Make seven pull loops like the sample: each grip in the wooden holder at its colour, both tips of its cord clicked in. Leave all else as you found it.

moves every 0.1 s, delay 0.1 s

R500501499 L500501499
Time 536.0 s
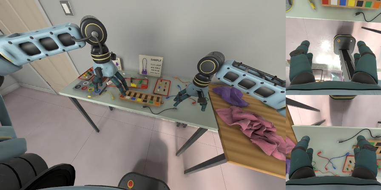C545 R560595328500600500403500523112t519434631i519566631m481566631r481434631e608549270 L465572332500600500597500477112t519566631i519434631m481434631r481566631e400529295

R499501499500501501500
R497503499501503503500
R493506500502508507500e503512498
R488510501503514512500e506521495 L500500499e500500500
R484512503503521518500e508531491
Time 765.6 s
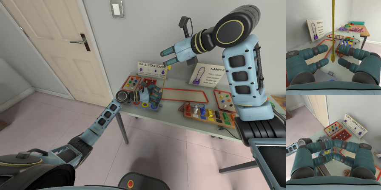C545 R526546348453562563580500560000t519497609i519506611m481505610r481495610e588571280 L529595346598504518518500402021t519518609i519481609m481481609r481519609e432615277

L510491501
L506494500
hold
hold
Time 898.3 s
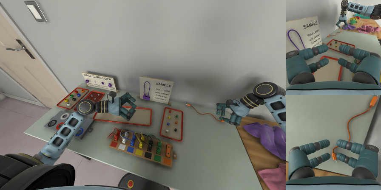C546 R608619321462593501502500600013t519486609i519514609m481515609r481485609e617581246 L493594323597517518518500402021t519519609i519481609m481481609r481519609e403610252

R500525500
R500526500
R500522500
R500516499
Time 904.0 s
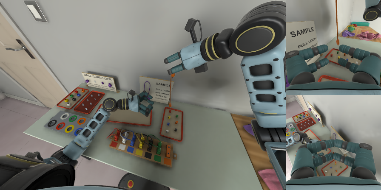C546 R526546335453563562579499561000t519497610i519506611m481505610r481495610e596569277 L517597331599504512512500401021t519519609i519481609m481481609r481519609e420617265

L519500502
R498501498 L513501501
L507500500
hold
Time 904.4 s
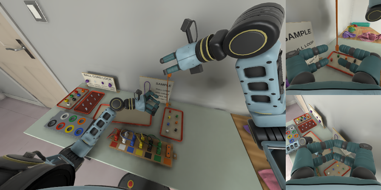C546 R523546335453562563580500560000t519497610i519506611m481505610r481495610e594569278 L523597332599503512512500401021t519519609i519481609m481481609r481519609e425618267

hold
hold
hold
hold
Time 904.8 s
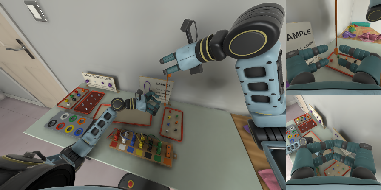C546 R523546335453562563580500560000t519497610i519506611m481505610r481495610e594569278 L524597332599503512512500401021t519519609i519481609m481481609r481519609e425618268

hold
hold
hold
hold
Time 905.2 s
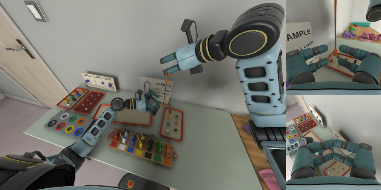C546 R523546335453562563580500560000t519497610i519506611m481505610r481495610e594569278 L524597332599503512512500401021t519519609i519481609m481481609r481519609e425618268

hold
hold
hold
hold
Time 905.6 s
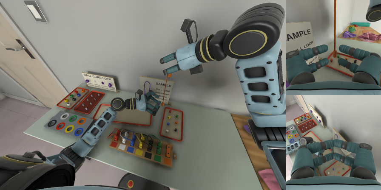C546 R523546335453562563580500560000t519497610i519506611m481505610r481495610e594569278 L524597332599503512512500401021t519519609i519481609m481481609r481519609e425618268

hold
hold
hold
hold
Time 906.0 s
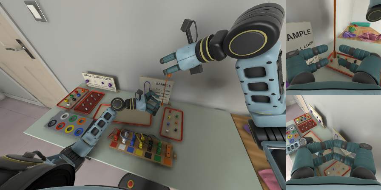C546 R523546335453562563580500560000t519497610i519506611m481505610r481495610e594569278 L524597332599503512512500401021t519519609i519481609m481481609r481519609e425618268

hold
L503498499
L506495499
L509493499
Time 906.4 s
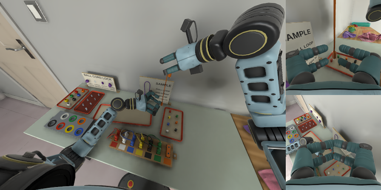C546 R523546335453562563580500560000t519497610i519506611m481505610r481495610e594569278 L524597332599503512512500401021t519519609i519481609m481481609r481519609e425618268

L511492499
L511491499
L511491498
L509492499
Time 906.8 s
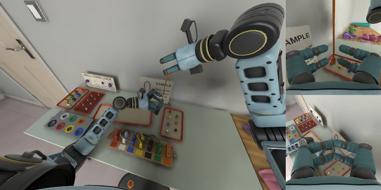C546 R523546335453562563580500560000t519497610i519506611m481505610r481495610e594569278 L528594332599503512512500401021t519519609i519481609m481481609r481519609e427618270

L507494499
hold
L502499499
L501500499
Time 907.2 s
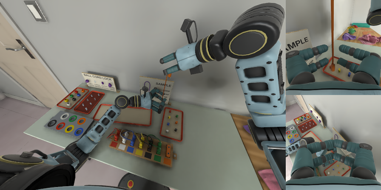C546 R523546335453562563580500560000t519497610i519506611m481505610r481495610e594569278 L530592332599503512512500401021t519519609i519481609m481481609r481519609e429617272

hold
hold
hold
hold
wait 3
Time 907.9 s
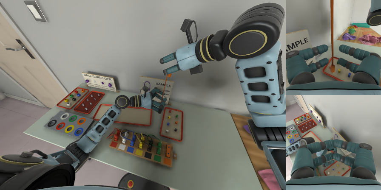C546 R523546335453562563580500560000t519497610i519506611m481505610r481495610e594569278 L531592332599503512512500401021t519519609i519481609m481481609r481519609e429617272

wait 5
L498500499
L496500500
L495500500
L496500500
hold
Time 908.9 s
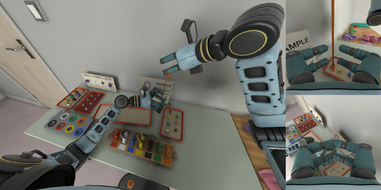C546 R523546335453562563580500560000t519497610i519506611m481505610r481495610e594569278 L530592332599503512512500401021t519519609i519481609m481481609r481519609e428617272

hold
L499501499
hold
hold
L500500499
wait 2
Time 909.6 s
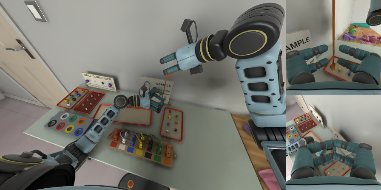C546 R523546335453562563580500560000t519497610i519506611m481505610r481495610e594569278 L529592333599503512512500401021t519519609i519481609m481481609r481519609e428617272

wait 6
Lt500495500i500505500m500504500r500495500
Lm500505500
Lt500495500i500505500r500495500
Lt500495500i500505500m500505500r500495500
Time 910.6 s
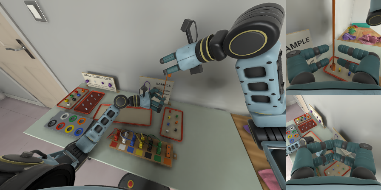C546 R523546335453562563580500560000t519497610i519506611m481505610r481495610e594569278 L529591333599503512512500401015t519515609i519484609m481484609r481516609e428617272

Lt500495500i500505500m500505500r500495500
Lt500495500i500505500m500505500r500495500
Lt500495500i500505500m500505500r500495500
Lt500495500i500505500m500505500r500495500
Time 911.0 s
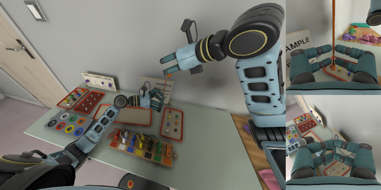C546 R523546335453562563580500560000t519497610i519506611m481505610r481495610e594569278 L529591333599503512512500401004t519510609i519490609m481489609r481510609e428617272

Lt500495500i500505500m500505500r500495500
Lt500499499i500501499m500505500r500494499
Lt500496497i500505496m500504497r500496497
Lt500491492i500513489m500512490r500488489
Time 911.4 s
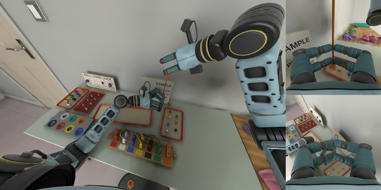C546 R523546335453562563580500560000t519497610i519506611m481505610r481495610e594569278 L529591333599503512512500401001t519508611i519491611m481492611r481508611e428617272

Lt500487488i500519482m500518482r500481481
Lt500485487i500521480m500520480r500480479
R501501498
R506506496502500501500 L500501499500500501500t500488491i500518485m500515487r500484486
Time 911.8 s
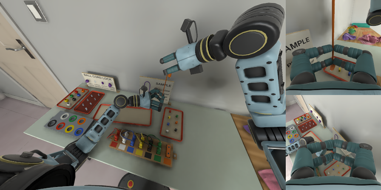C546 R523546335453562563580500560000t519497610i519506611m481505610r481495610e594569278 L529591333599503512512500401000t519507609i519492609m481494608r481506609e428617272

R514514494503500502500 L501501499500501502500t500493495i500512491m500511491r500488490
R525524491505500504500 L503501499500502503500t500495497i500509494m500509494r500491493
R535532489506499505500 L505500499500502504500
R539538487508499506500e536540444 L508500499500503505500
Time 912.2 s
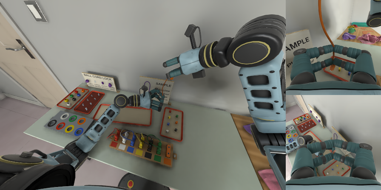C546 R527549333451559565580500560000t519497610i519506611m481505610r481495610e598574274 L529592333599505511511500401000t519505608i519493609m481494608r481506609e428617273

R540541486508500506500 L510500499500503506500
R537542487508500506500 L512500500500503506500
R536543489508500506500 L514501500499503506500
R492494504498500499500 L500502501500500500500
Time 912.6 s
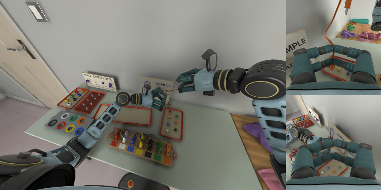C545 R542557331448549570580500560000t519497610i519506611m481505610r481495610e612583256 L534587335599509508508501400000t519505609i519493609m481493609r481506609e431611279

hold
hold
hold
hold
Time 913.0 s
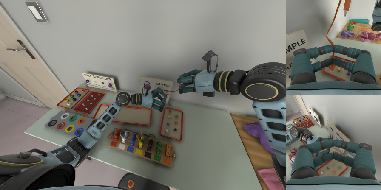C545 R541556332448550569580501560000t519497610i519506611m481505610r481495610e611582258 L534587334599510508508501400000t519505609i519493609m481493609r481506609e431611279

hold
R498501502
hold
hold
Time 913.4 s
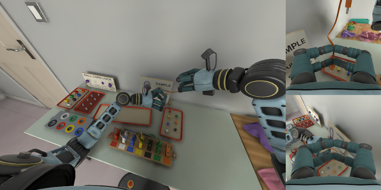C545 R540555332448550569580501560000t519497610i519506611m481505610r481495610e610581259 L534587334599510508508501400000t519505609i519493609m481493609r481506609e431611279

hold
hold
hold
hold
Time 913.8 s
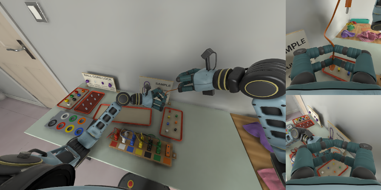C545 R540555332448550569580501560000t519497610i519506611m481505610r481495610e610581259 L534587334599510508508501400000t519505609i519493609m481493609r481506609e431611279

hold
hold
hold
hold
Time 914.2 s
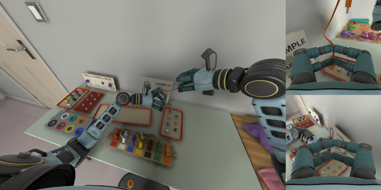C545 R540555332448550569580501560000t519497610i519506611m481505610r481495610e610581259 L534587334599510508508501400000t519505609i519493609m481493609r481506609e430611279

hold
hold
hold
hold
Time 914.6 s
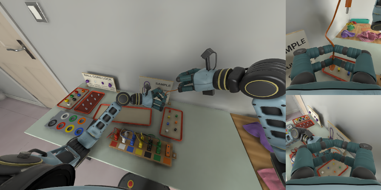C545 R540555332448550569580501560000t519497610i519506611m481505610r481495610e610581259 L534587334599510508508501400000t519505609i519493609m481493609r481506609e430611279

hold
hold
hold
hold
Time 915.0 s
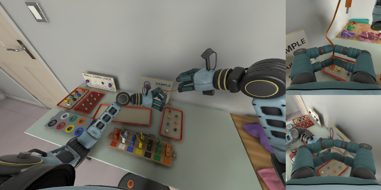C545 R540555332448550569580501560000t519497610i519506611m481505610r481495610e610581259 L534587334599510508508501400000t519505609i519493609m481493609r481506609e430611279

hold
hold
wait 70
B499500500
B492500500
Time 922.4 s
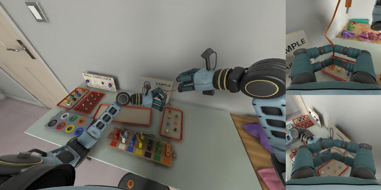C545 R540555332448550569580501560000t519497610i519506611m481505610r481495610e610581259 L534587334599510508508501400000t519505609i519493609m481494609r481506609e431611279

B480501500
B465503500
L499500500
hold
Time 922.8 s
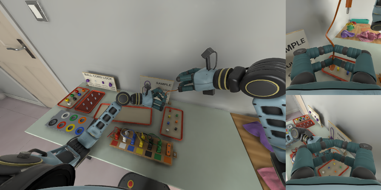C545 R540555332448551569580501560000t519497610i519506611m481505610r481495610e611581259 L534587334599510508508501400000t519505609i519493609m481493609r481506609e431611279

hold
hold
hold
hold
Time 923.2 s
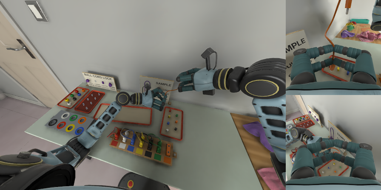C545 R540555332448551569580501560000t519497610i519506611m481505610r481495610e611581259 L534587334599510508508501400000t519505609i519493609m481493609r481506609e431611279

hold
hold
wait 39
R500498499 L500498499
R500492499e500492500 L500492499e500492500
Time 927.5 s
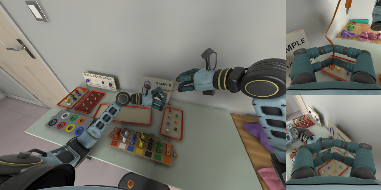C545 R540555332448551569580501560000t519497610i519506611m481505610r481495610e611581258 L534587334599510508508501400000t519505609i519493609m481494609r481506609e431611279

R499483499e500483500 L500483499e500483500
R499477499e500476499 L499477499e500476499
R499477498e500476499 L499477499e500475499
R500484499e500482499 L499484499e500482499
